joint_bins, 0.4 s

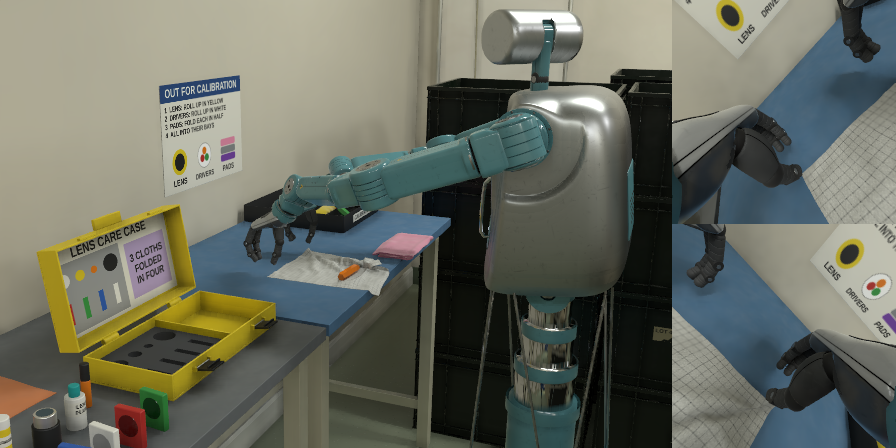R joints 70 7 -65 44 35 -50 36, 695 -99 868, 6 1 -100, 99 10 6, 33, tips 15 23 124, 21 71 125, 4 71 125. L joints 75 9 -81 44 45 -45 42, 695 100 867, 6 -1 -100, -99 11 -6, 33, tips 15 -23 124, 21 -71 125, 4 -71 125. Torso joints 325. Base. Camera -212 1762 1462, 38 -89 -26, -92 -40 1

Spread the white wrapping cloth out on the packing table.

129 131 129 136 126 123 131 88 128 128 128 128 128 128 128 128 128 130 132 128 138 124 123 133 89 128 128 128 128 128 128 128 128 128 128 128 128 128
